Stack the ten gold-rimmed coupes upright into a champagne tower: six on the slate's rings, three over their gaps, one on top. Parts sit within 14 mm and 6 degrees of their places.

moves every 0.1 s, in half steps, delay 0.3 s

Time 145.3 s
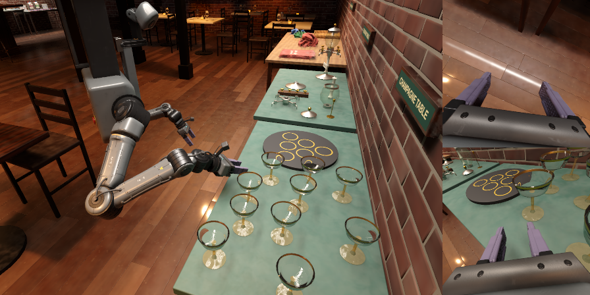C531 R522656467580544541546500411042e401652413 L452730644549587498492502400094e346683627

R527462505500504500500
R543484508500520500500
R550510510502530499500
R545532508501534497500
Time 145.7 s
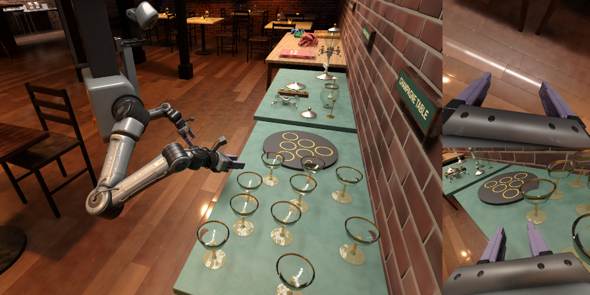C531 R521648466577544547552500415042e407650411 L452730644549587498492502400094e346683627

R539546502499536498500
R534546495500536500500
R530538490500536500500
R522528490500530500500e520514510
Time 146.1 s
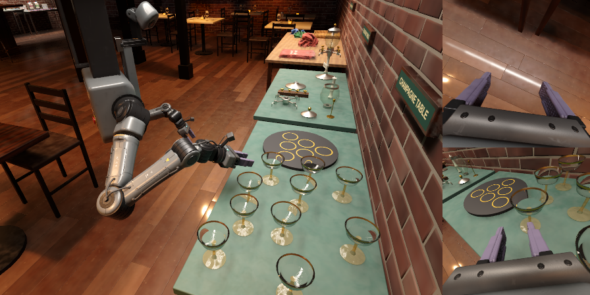C531 R531651468585543529532500405042e414653412 L452730644549587498492502400094e346683627

R515518495500522500500e516508505
R508508497e510506505
R502502499500504500500e503502503
hold
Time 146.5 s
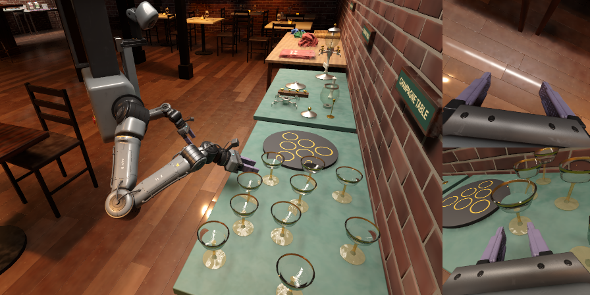C531 R538659466590544506507500400042e418657415 L452730644549587498492502400094e346683627

hold
R515508501
R534516501
R551522501
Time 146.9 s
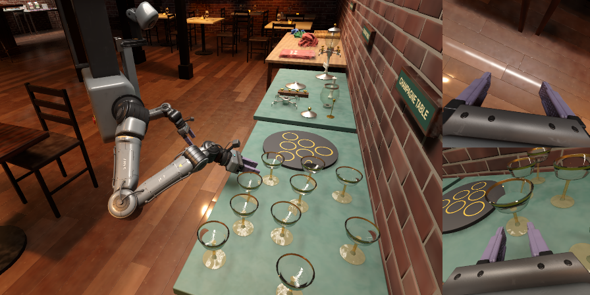C531 R538659466590544504505500400042e419657415 L452730644549587498492502400094e346683627

R558526503
R556526502
R547522501
R534518501
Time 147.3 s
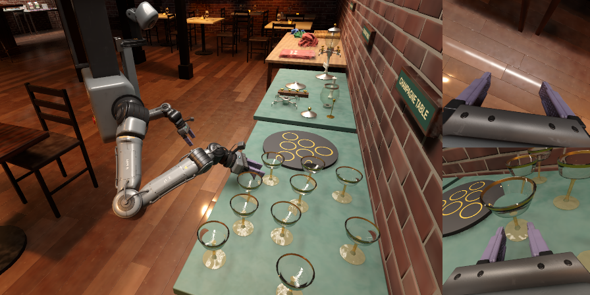C531 R546663466590544504505500400042e426657416 L452730644549587498492502400094e346683627

R522512501
R511506501
hold
hold
